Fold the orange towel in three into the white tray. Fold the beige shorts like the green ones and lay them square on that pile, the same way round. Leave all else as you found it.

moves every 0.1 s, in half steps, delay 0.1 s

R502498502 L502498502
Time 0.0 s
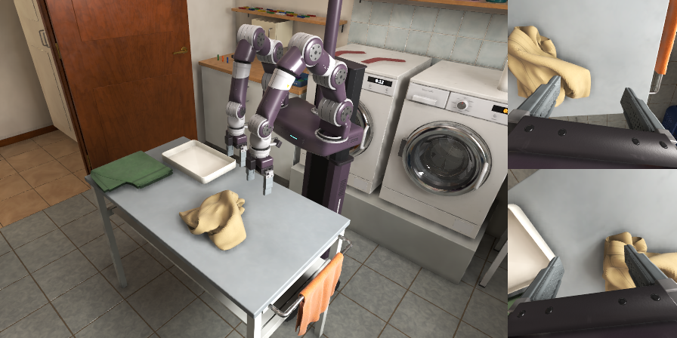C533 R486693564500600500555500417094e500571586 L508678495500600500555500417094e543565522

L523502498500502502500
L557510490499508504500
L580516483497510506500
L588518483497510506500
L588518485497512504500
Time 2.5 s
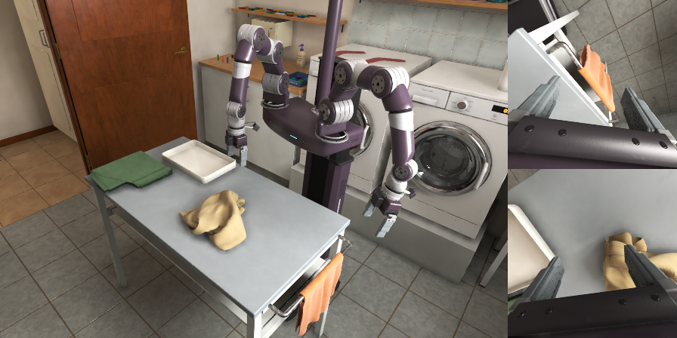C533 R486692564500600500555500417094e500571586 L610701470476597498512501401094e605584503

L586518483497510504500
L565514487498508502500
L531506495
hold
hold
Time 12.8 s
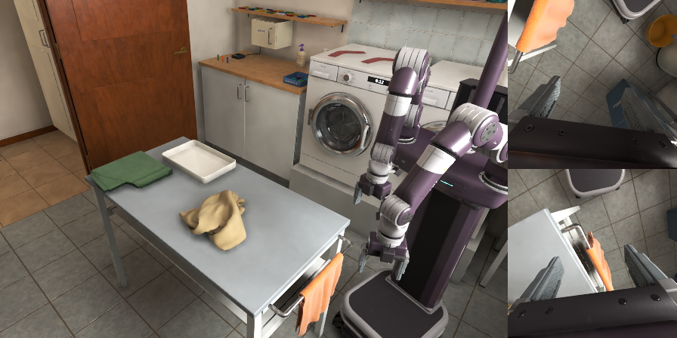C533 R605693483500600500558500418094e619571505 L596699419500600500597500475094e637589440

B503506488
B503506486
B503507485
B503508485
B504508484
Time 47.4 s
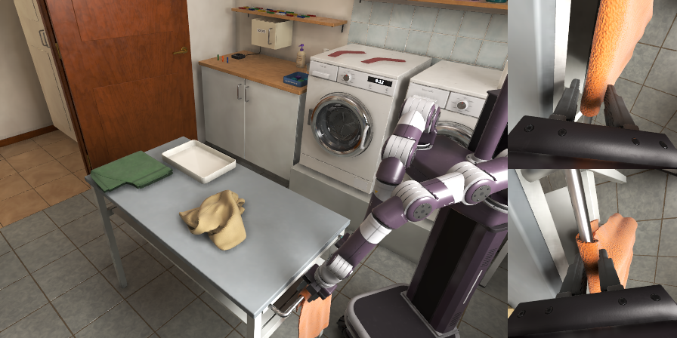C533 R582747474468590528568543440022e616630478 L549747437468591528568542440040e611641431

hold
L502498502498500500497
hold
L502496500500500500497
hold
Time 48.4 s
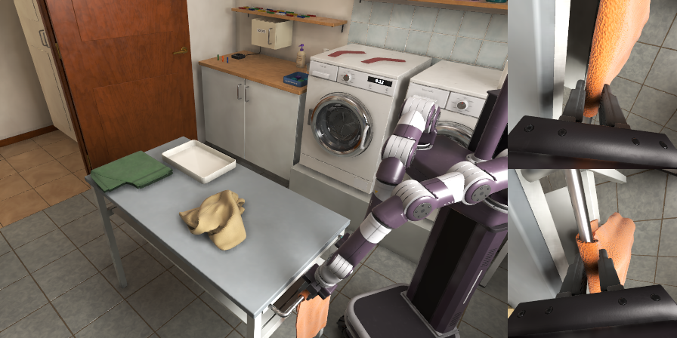C533 R582747474468590528568543440022e616630478 L549747437468591528568542440025e611641431

hold
L502498502500500500497
hold
L502498502500500500497
hold
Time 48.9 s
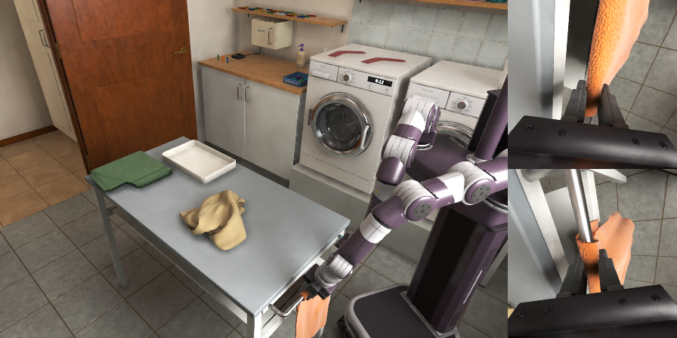C533 R582747474468590528568543440022e616630478 L549747437469591528568542440022e611641431

hold
hold
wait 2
R504494499 L502492500
R506490499 L504488499
R507486497 L507484497
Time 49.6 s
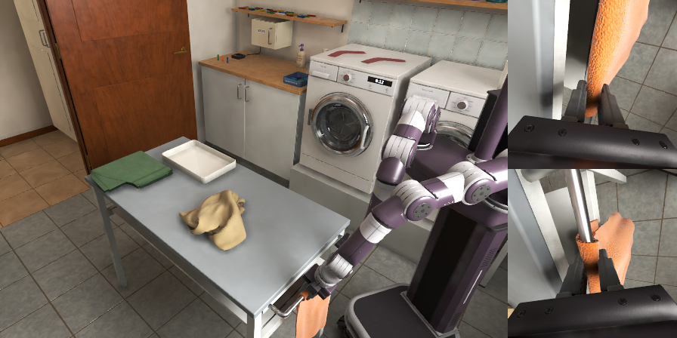C533 R582747474468590528568543440022e616630478 L549747437469591528568542440022e611641431

R507482495 L507480497
R507480495 L507478497
R507482495 L507480497
R507484495500500500497 L507480497
R507484495 L507482497
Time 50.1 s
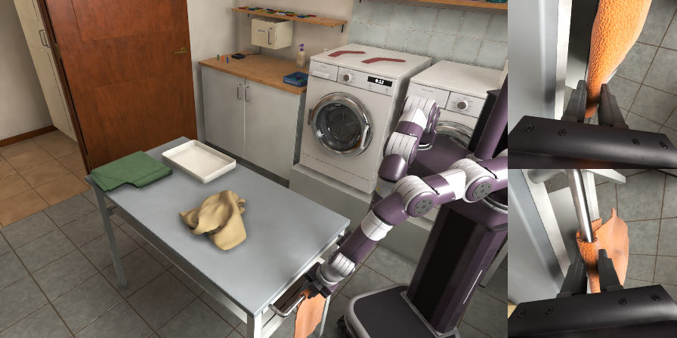C533 R583743473468590528568543440020e617626477 L550743436469591528568542440021e610635430

R507486497500500500497 L506488499500500500497
R504488499 L506490499
R502492500500500500497 L506492501500500500497
hold
R502498502498500500497 L504498503500500500497
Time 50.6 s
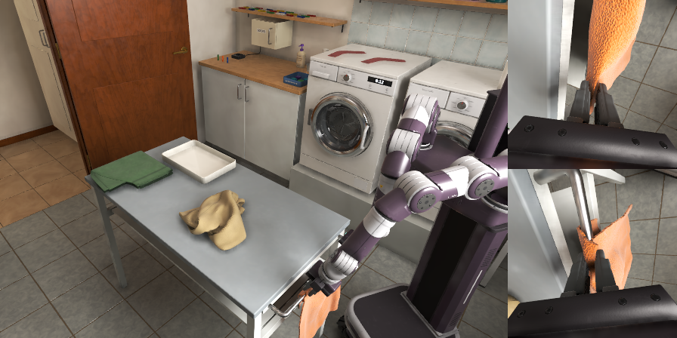C533 R584740472468590528568543440014e618624477 L551740435468591528568542440014e610632429

hold
R502498502500500500497 L504498501500500500497
hold
L502498502500500500497
L502498502
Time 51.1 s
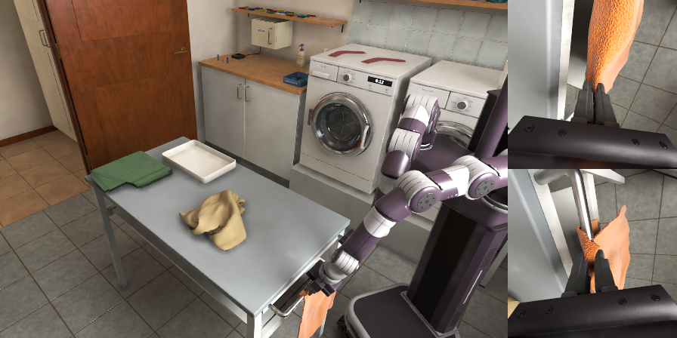C533 R584740472468591528568542440013e618624477 L551740435468591528568542440006e610632429

hold
hold
hold
L502498502500500500507
hold
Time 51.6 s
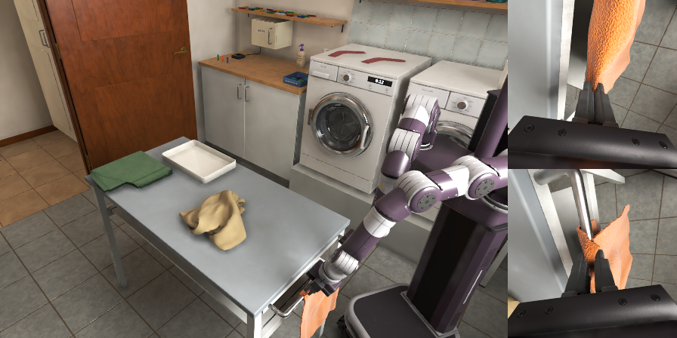C533 R584740472468591528568542440013e618624477 L551740435468591528568542440006e610632429

hold
hold
hold
hold
hold
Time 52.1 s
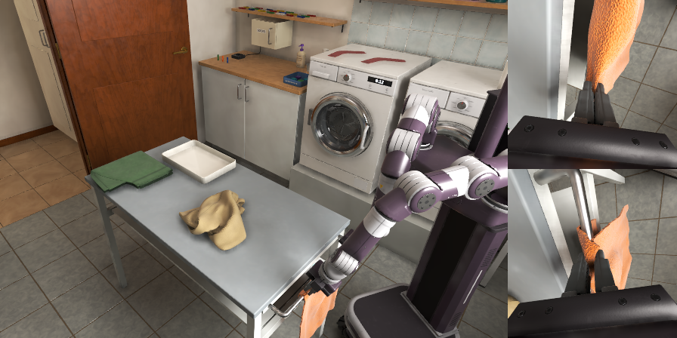C533 R584740472468591528568542440013e618624477 L551740435469591528568542440006e610632429

hold
hold
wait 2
R502492500e497492495 L502490502e500496498
R502478500e497478495 L502476502e500482498
R502460502e496464499 L502460500e500466498
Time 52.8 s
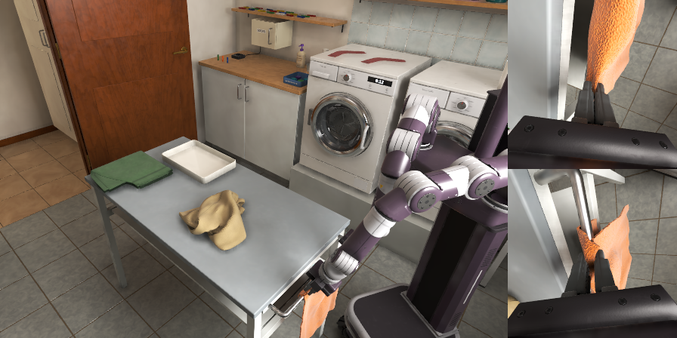C533 R584740472468591528568542440013e618623477 L551740435469591528568542440006e610632429

R502448502e498452502 L504448501e500452498
R502440502e498444502 L504440503e500442500
R502446502e498450500 L504446503e498452500
R502456502e498460500 L502456502e500462498
R500460500e498464500 L502458500e500464498
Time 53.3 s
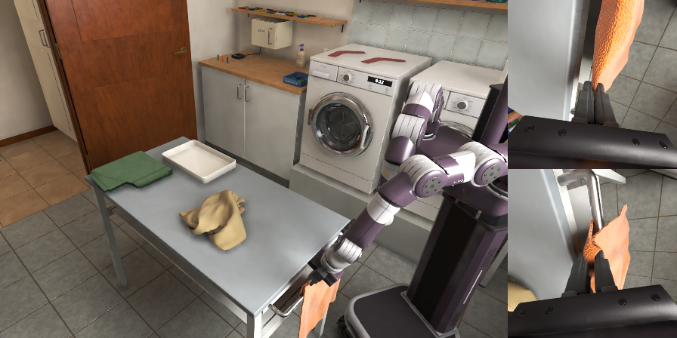C533 R585727472468591528568542440013e618611477 L551728435468591528568542440006e610619429

R500464500e498466500 L502462502e500468500
R502476502e498478500 L502474502e502480498
hold
R502496502
hold
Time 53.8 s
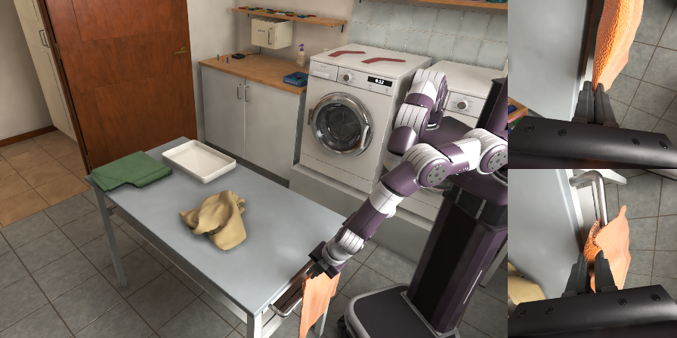C533 R584720472468591528568542440013e617604477 L551720435469591528568542440006e610612429

hold
hold
hold
hold
hold
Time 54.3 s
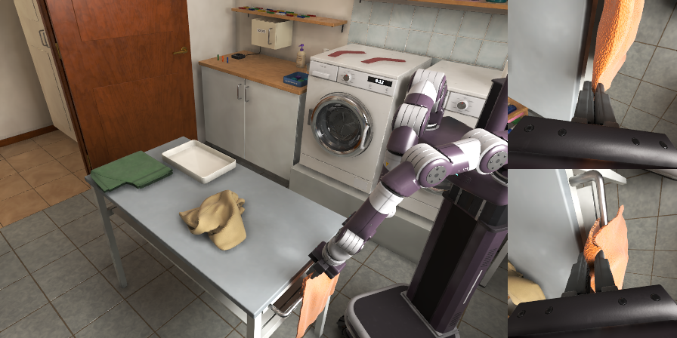C533 R584720472468591528568542440013e617604477 L551720435468591528568542440006e610612429

hold
hold
hold
hold
hold
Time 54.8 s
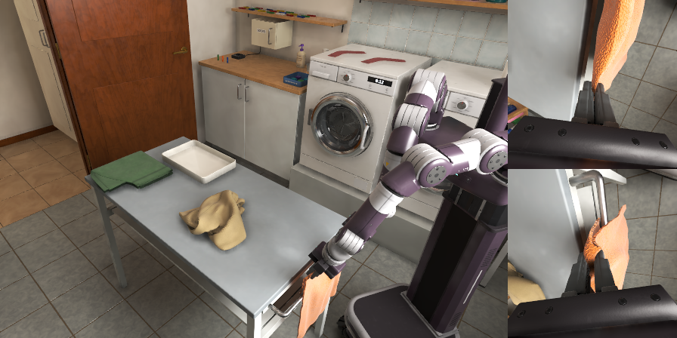C533 R584720472468591528568542440013e617604477 L551720435469591528568542440006e610612429

hold
hold
hold
hold
hold
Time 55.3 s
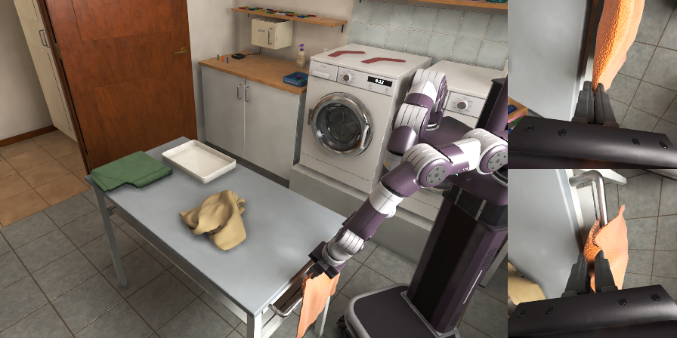C533 R584720472468591528568542440013e617604477 L551720435468591528568542440006e610612429

hold
hold
hold
hold
hold
hold
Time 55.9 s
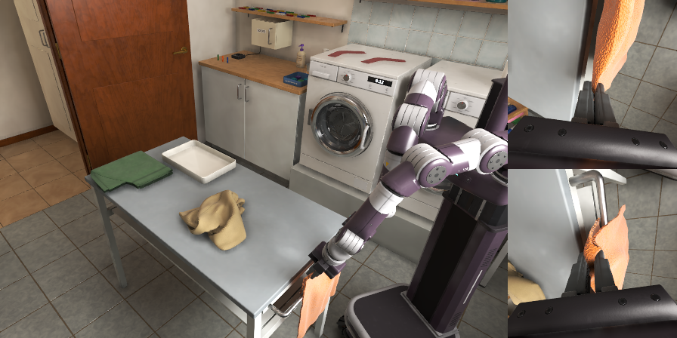C533 R584720472468591528568542440013e617604477 L551720435468591528568542440006e610612429

hold
R504484501496502497495 L504484501498502498492
R506466499493504493500 L508466499495504493500
R509448497490504488500 L511446498490504488500
R511436498488502486500 L515434496486500485500
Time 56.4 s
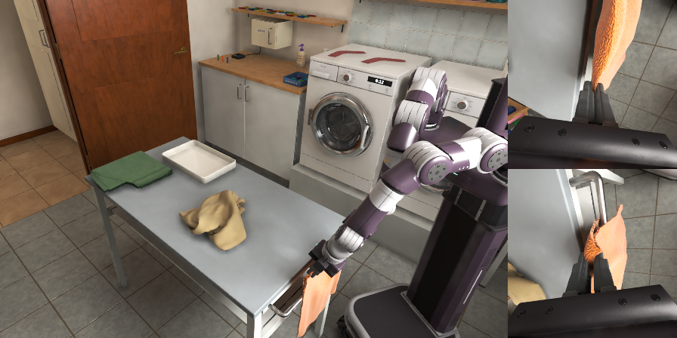C533 R585717471471592526568539438011e617600477 L551717435471592527568540438005e610609429

R513428498487500483496 L517428495486498485500
R514426498487498483500 L519426495487498483500
R514428500488498486500 L519426497487498483500
R514428500490496486500 L519424495488498486500
R514426502490494486500 L523424496488494486500
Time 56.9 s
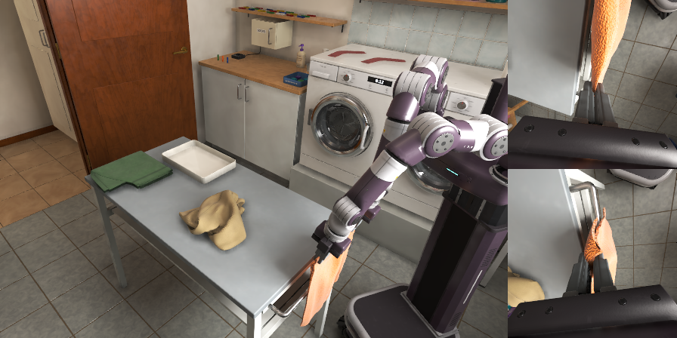C533 R588700470482597515572523435011e615580483 L555700434481597516572525435005e611591433

R513428504490492486500 L527426497489492484500
R515428509492490486500 L531428497489490484500
R514430511492488486500 L535428496490486486500
R514432513492484488500 L537432496490484486500
R514432515494482489500 L539432499492482486500
